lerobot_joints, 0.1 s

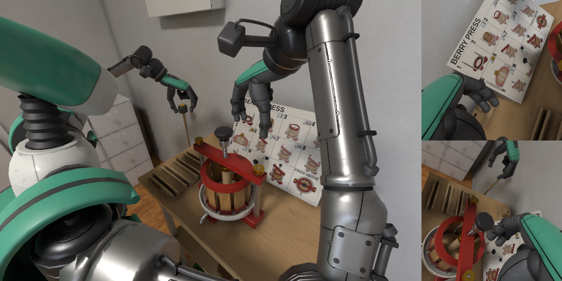R joints 97 64 -37 106 120 -102 -19, 404 -232 387, 0 0 -100, 29 96 0, 68, tips 15 5 124, 24 89 126, 6 88 126, -10 41 66, -21 40 58. L joints 115 65 -75 123 92 -77 28, 464 146 292, 1 1 -100, -84 55 0, 42, tips 15 -18 124, 24 -75 125, 6 -76 125, -10 -40 66, -21 -39 60. Torso joints 177. Base. Camera 129 -460 580, 50 68 -54, 76 -64 -10
{"right_j1.pos": 97.1, "right_j2.pos": 64.2, "right_j3.pos": -37.2, "right_j4.pos": 105.7, "right_j5.pos": 120.0, "right_j6.pos": -102.1, "right_j7.pos": -18.7, "right_grip.pos": 71, "right_thumb_x.pos": 14.9, "right_thumb_y.pos": 5.1, "right_thumb_z.pos": 124.5, "right_index_x.pos": 23.8, "right_index_y.pos": 88.7, "right_index_z.pos": 125.7, "right_middle_x.pos": 6.1, "right_middle_y.pos": 88.3, "right_middle_z.pos": 125.7, "right_ring_x.pos": -10.1, "right_ring_y.pos": 40.5, "right_ring_z.pos": 65.8, "right_little_x.pos": -21.4, "right_little_y.pos": 39.8, "right_little_z.pos": 58.4, "left_j1.pos": 114.9, "left_j2.pos": 64.6, "left_j3.pos": -74.6, "left_j4.pos": 122.7, "left_j5.pos": 91.8, "left_j6.pos": -76.6, "left_j7.pos": 28.0, "left_grip.pos": 44, "left_thumb_x.pos": 15.1, "left_thumb_y.pos": -18.2, "left_thumb_z.pos": 124.0, "left_index_x.pos": 24.3, "left_index_y.pos": -75.4, "left_index_z.pos": 125.5, "left_middle_x.pos": 6.5, "left_middle_y.pos": -75.7, "left_middle_z.pos": 125.1, "left_ring_x.pos": -9.6, "left_ring_y.pos": -40.3, "left_ring_z.pos": 65.8, "left_little_x.pos": -21.2, "left_little_y.pos": -38.6, "left_little_z.pos": 59.9, "t1.pos": 176.9, "forward.pos": 0.0, "left.pos": 0.0, "turn_left.pos": 0.0}

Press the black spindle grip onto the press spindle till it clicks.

{"right_j1.pos": 96.7, "right_j2.pos": 64.6, "right_j3.pos": -37.2, "right_j4.pos": 106.0, "right_j5.pos": 120.1, "right_j6.pos": -102.0, "right_j7.pos": -18.9, "right_grip.pos": 71, "right_thumb_x.pos": 15.0, "right_thumb_y.pos": 5.2, "right_thumb_z.pos": 124.5, "right_index_x.pos": 23.8, "right_index_y.pos": 88.5, "right_index_z.pos": 125.8, "right_middle_x.pos": 6.0, "right_middle_y.pos": 88.1, "right_middle_z.pos": 125.7, "right_ring_x.pos": -10.2, "right_ring_y.pos": 40.6, "right_ring_z.pos": 66.1, "right_little_x.pos": -21.4, "right_little_y.pos": 38.8, "right_little_z.pos": 59.4, "left_j1.pos": 114.9, "left_j2.pos": 64.6, "left_j3.pos": -74.6, "left_j4.pos": 122.7, "left_j5.pos": 91.8, "left_j6.pos": -76.6, "left_j7.pos": 28.0, "left_grip.pos": 44, "left_thumb_x.pos": 15.0, "left_thumb_y.pos": -18.4, "left_thumb_z.pos": 124.0, "left_index_x.pos": 23.8, "left_index_y.pos": -76.2, "left_index_z.pos": 125.0, "left_middle_x.pos": 6.4, "left_middle_y.pos": -75.6, "left_middle_z.pos": 124.5, "left_ring_x.pos": -9.7, "left_ring_y.pos": -40.4, "left_ring_z.pos": 65.4, "left_little_x.pos": -21.0, "left_little_y.pos": -38.6, "left_little_z.pos": 60.0, "t1.pos": 176.9, "forward.pos": 0.0, "left.pos": 0.2, "turn_left.pos": 0.0}
